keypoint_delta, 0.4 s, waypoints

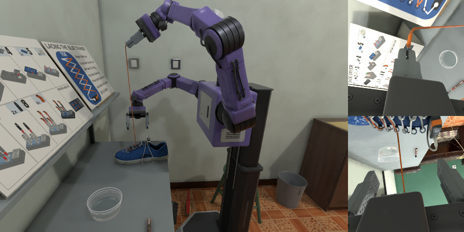R -193 380 955, 13 62 -78, 99 0 16, 94. L -178 -38 789, -75 62 -22, 56 78 28, 2. Base. Camera 567, 1 31 95, 100 -2 0

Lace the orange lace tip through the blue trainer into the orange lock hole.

R496499502545498502470521518 L476541491518517507520527508 B500500499
